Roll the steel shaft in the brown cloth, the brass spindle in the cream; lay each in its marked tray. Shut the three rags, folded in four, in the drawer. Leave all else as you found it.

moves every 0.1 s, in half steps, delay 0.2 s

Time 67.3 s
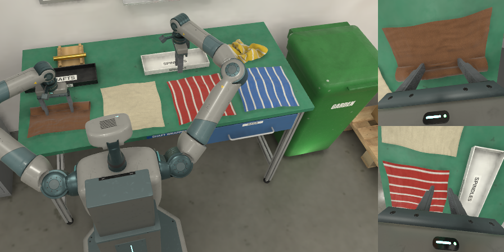C553 R502806568500600500476500597042e558750505 L360835515499600500402500479103e300772456

L501468496
L502460494
L501456496502496501493
L499462502504490499500
L497468510508480500489
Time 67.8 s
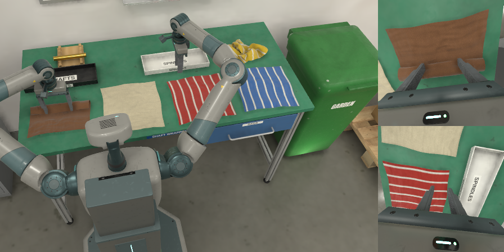C553 R501806568500600500476500597042e558750505 L360831515500600500402500479103e300771455

L496480520513472500500e502486492
L494486527516464501488e502486492
L493492531519458499500e502488492
L492494533519456499490
L490494533519456499500
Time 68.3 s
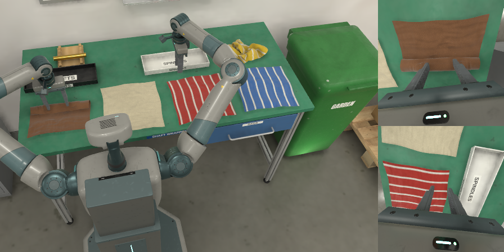C553 R501806568500600500476500597042e558750505 L360825518499600506406501467074e301768454

L491494531519458499496
L493494525516466501500
L495496517513474500500
hold
L499498504
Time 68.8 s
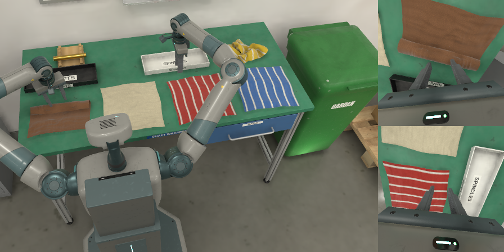C553 R502806568500600500476500597042e558750505 L358824524496598517419507442060e301767452

hold
hold
hold
L500504500
L500510500
L499514502
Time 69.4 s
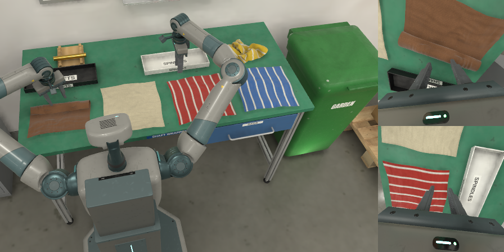C553 R502806568500600500476500597042e558750505 L358824525495598520423509437060e301766452

L499514502
hold
hold
hold
L501500498
